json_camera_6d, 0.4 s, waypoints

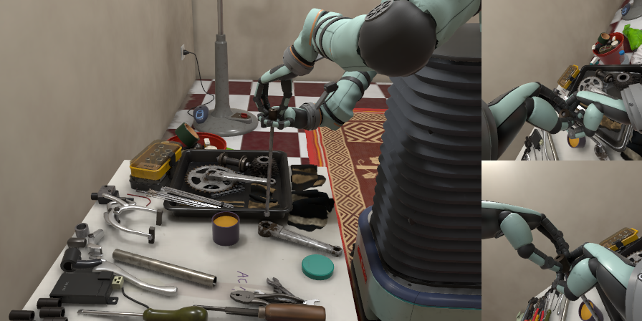R 58 -75 926, -44 42 -79, -90 -21 39, 0, tips 14 34 89, 17 41 91, 5 38 52. L 72 -109 938, 0 89 46, 90 20 -39, 14, tips 13 -25 104, 18 -51 105, 4 -53 105. Camera 969, 0 -89 -46
{"right": {"position": [0.058, -0.075, 0.926], "rotation": [-0.002, -0.885, -0.465, -0.896, -0.206, 0.394], "gripper": 0.000, "thumb": [0.014, 0.034, 0.089], "index": [0.017, 0.041, 0.091], "middle": [0.005, 0.038, 0.052]}, "left": {"position": [0.072, -0.109, 0.938], "rotation": [0.443, -0.417, 0.794, 0.897, 0.203, -0.394], "gripper": 0.014, "thumb": [0.013, -0.025, 0.104], "index": [0.018, -0.051, 0.105], "middle": [0.004, -0.053, 0.105]}}

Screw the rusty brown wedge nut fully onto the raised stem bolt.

{"right": {"position": [0.058, -0.075, 0.926], "rotation": [-0.002, -0.885, -0.466, -0.896, -0.205, 0.395], "gripper": 0.000, "thumb": [0.015, 0.041, 0.086], "index": [0.018, 0.034, 0.086], "middle": [0.005, 0.038, 0.053]}, "left": {"position": [0.072, -0.109, 0.938], "rotation": [0.443, -0.417, 0.794, 0.897, 0.203, -0.394], "gripper": 0.000, "thumb": [0.014, -0.037, 0.101], "index": [0.018, -0.044, 0.103], "middle": [0.004, -0.048, 0.103]}}
